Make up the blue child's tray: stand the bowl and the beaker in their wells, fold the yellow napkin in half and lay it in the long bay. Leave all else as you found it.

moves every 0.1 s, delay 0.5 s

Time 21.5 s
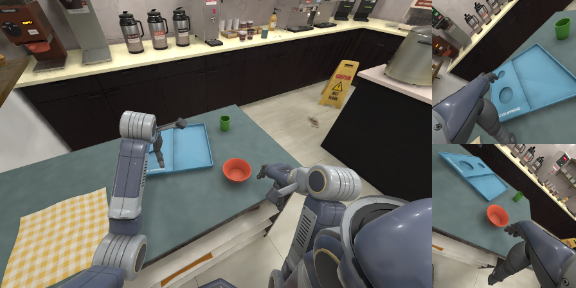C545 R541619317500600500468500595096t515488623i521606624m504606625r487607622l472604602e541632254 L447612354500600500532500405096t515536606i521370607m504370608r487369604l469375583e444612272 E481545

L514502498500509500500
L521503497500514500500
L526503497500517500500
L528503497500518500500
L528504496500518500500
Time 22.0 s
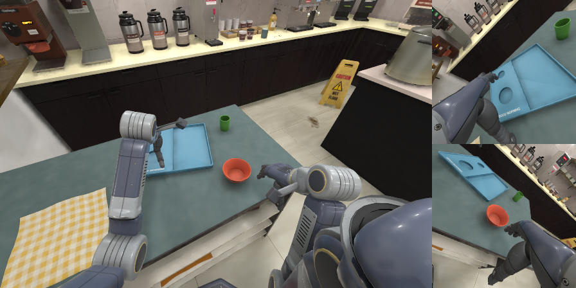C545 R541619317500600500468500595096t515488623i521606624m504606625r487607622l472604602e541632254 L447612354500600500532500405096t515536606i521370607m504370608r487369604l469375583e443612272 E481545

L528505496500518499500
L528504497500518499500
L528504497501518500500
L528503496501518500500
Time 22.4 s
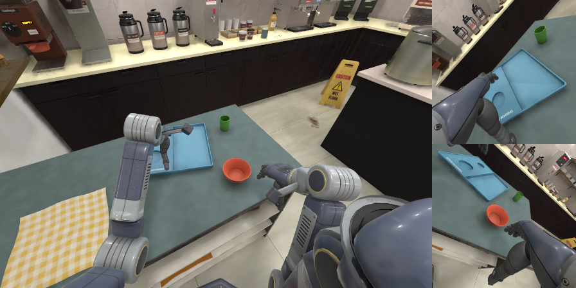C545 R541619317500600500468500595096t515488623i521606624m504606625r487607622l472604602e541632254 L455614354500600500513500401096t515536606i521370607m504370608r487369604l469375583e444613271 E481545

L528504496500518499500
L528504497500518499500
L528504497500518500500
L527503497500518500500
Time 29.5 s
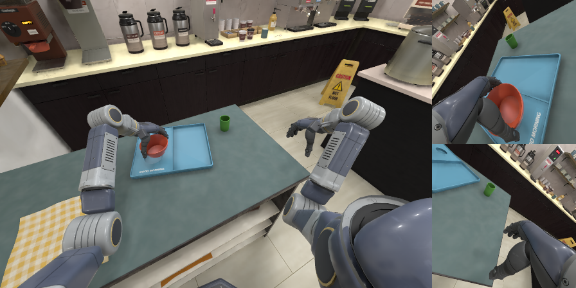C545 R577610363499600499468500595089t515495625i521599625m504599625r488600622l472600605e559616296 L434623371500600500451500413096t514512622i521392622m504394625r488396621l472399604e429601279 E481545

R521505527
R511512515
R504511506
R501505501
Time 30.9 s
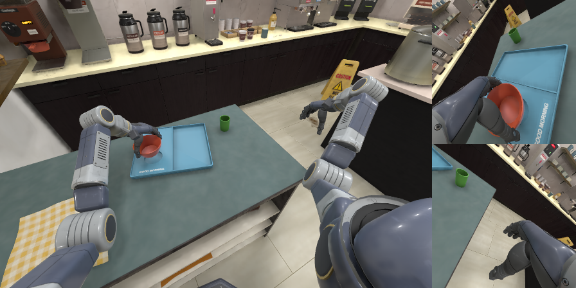C545 R599611391500600500469500595089t515495625i521599625m504599625r488600622l472600605e572596311 L428625372499600500451500413096t515512622i521392622m504394625r488396621l472399604e426599279 E481545

L500501499
L501510499
L502519500
L502521500
L501519499
L500516498
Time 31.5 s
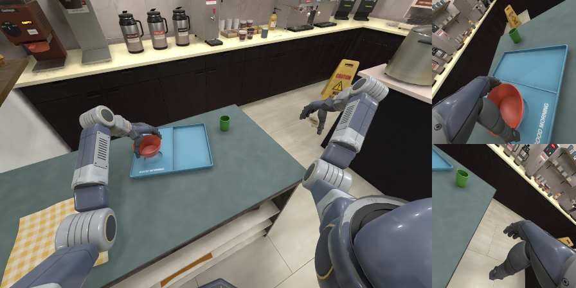C545 R598610390500600500469500595089t515495625i521599625m504599625r488600622l472600605e572596311 L428625372499600500451500413096t515513622i521393622m504394625r488396621l472399604e426599279 E481545

L499513499
L499508498
hold
hold
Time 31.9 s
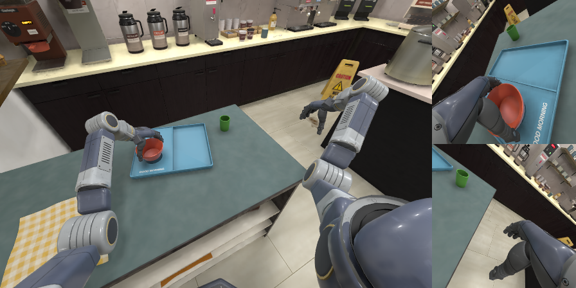C545 R598610390500600500469500595089t515495625i521599625m504599625r488600622l472600605e572596311 L429632373499600500451500413096t515513622i521393622m504394625r488396621l472399604e427601278 E481545

hold
R499499500 Lt499495501i500501501m501505501r500503501l500499500
L500499499t500499500i500500501m500500501r500500501
R499499499 Lt500502499i500499499m500499500r500499500
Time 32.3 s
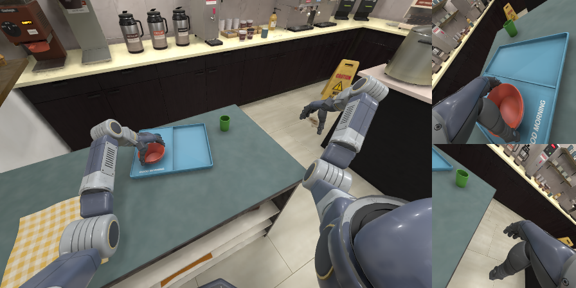C545 R598610390500600500469500595089t515495625i521599625m504599625r488600622l472600605e572596311 L429637373500600500451500413096t515513622i521393622m504394625r488396621l472399604e428603277 E481545

R499499499 Lt500503498i500498498m500498499r500498500l500498499
Lt500504498i500497497m500496498r500496499l500497498
L499497498t500506497i500490494m500488493r500489495l500490493
L499489498t502513493i500483489m500485489r500482488l499482485
L499479498t500517489i500485490m500484487r500481485l497479481
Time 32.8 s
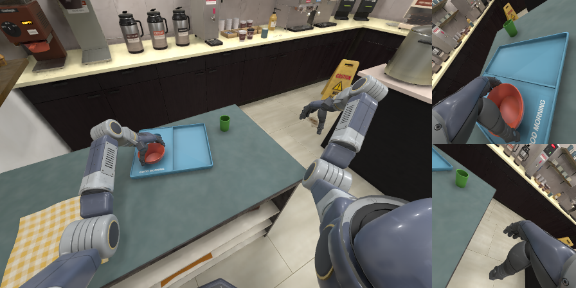C545 R598610391500600500469500595089t515495625i521599625m504599625r488600622l472600605e572596311 L429637373499600500451500413096t515513622i521391622m504393625r488395622l472398604e428603277 E481545

L498468495t497513490i500490493m500489491
L497461490500499499500t499507493m500493495r500492494
L495462484500493499500t500502496i500498498m500497497
L494466480500488500500i500499499
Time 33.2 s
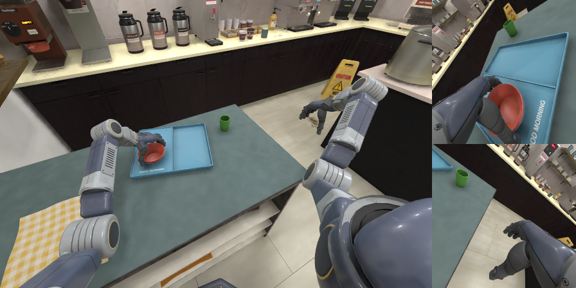C545 R598611391500600500469500595089t515495625i521599625m504599625r488600622l472600605e572596311 L429637373499600500451500413096t515519619i521387618m504387622r487390620l472395602e428603277 E481545

L493469477500485500500
L492471476500485499500
L492474475499487499500
L492478475499489500500
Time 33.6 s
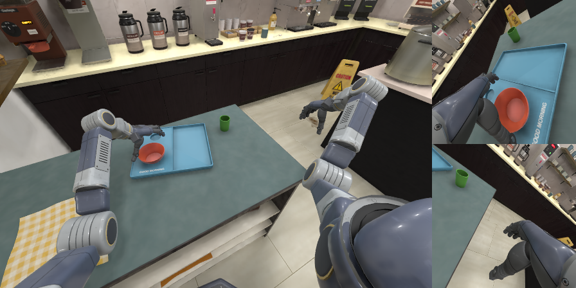C545 R598611391500600500469500595089t515495625i521599625m504599625r488600622l472600605e572596311 L429625371500600500452500412096t514536608i521371608m504371610r487371605l469375584e427601278 E481545

L494491480
L496503487
L498505493
L499502498500500500500
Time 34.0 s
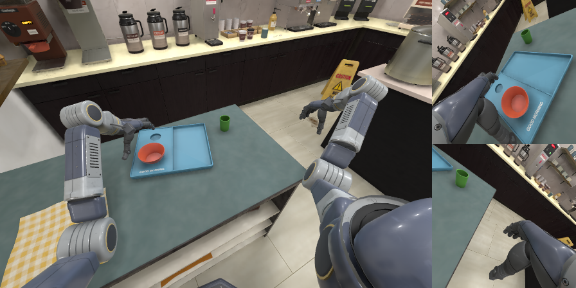C545 R598611391500600500469500595089t515495625i521599625m504599625r488600622l472600605e572596311 L426611362500600501471501404096t515536606i521370607m504370608r487369605l469375583e426604275 E481545

hold
hold
L500499498 B500500501
B500498507
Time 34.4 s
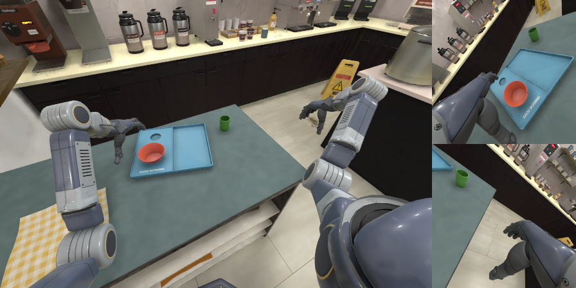C545 R598611391500600500469500595089t515495625i521599625m504599625r488600622l472600605e572596311 L423606353500600501481501402096t515536606i521370607m504370608r487369605l469375583e426607273 E481545

B499495519
B499491534
B498487546
B498484556
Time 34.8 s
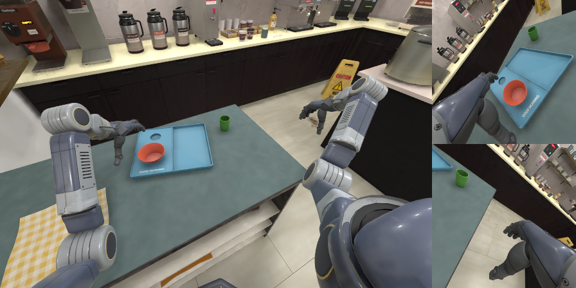C545 R598611391500600500469500595089t515495625i521599625m504599625r488600622l472600605e572596311 L423607353500600501481501402096t515536606i521370607m504370608r487369605l469375583e426608272 E481545

R500499499499500500500 B498482564
B499481570
B499481572
B498481572
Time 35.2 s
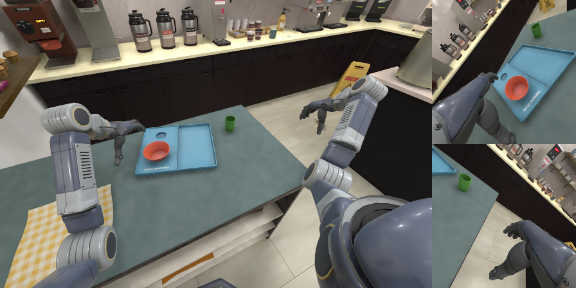C545 R598610391500600500469500595089t515495625i521599625m504599625r488600622l472600605e572596311 L423607353500600500481500402096t515536606i521370607m504370608r487369605l469375583e426608272 E481545

B498481569
B498483563
B499485554
B499488544
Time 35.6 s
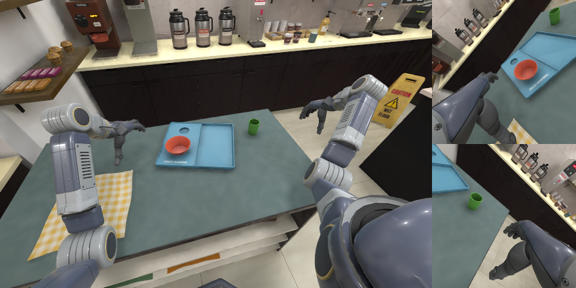C545 R598610391500600499469500595089t515495625i521599625m504599625r488600622l472600605e572595312 L423607353500600501481501402096t515536606i521370607m504370608r487369605l469375583e426608273 E481545

B499491532
B499495518
L499499498
hold
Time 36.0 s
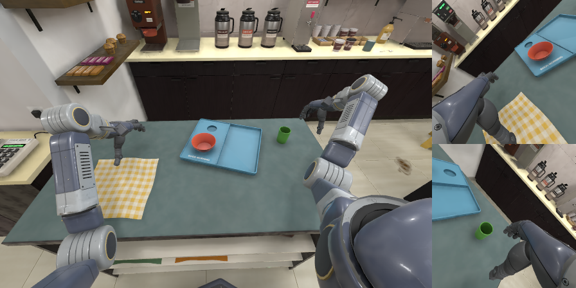C545 R598610391500600499469501595089t515495625i521599625m504599625r488600622l472600605e572595311 L423607353500600501481501402096t515536606i521370607m504370608r487369605l469375583e426608272 E481545

hold
hold
hold
R499506499
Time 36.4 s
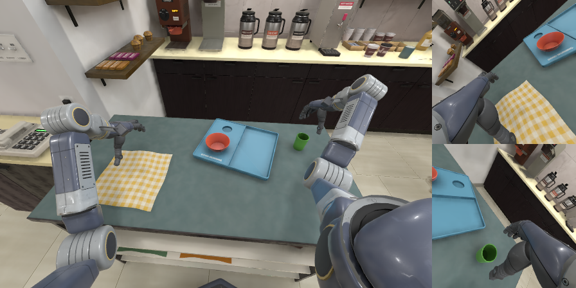C545 R598611391500600499469501595089t515495625i521599625m504599625r488600622l472600605e572595311 L423607353500600501481501402096t515536606i521370607m504370608r487369605l469375583e426608272 E481545

R499514499
R498521500
R498523501501499500500
R498520500
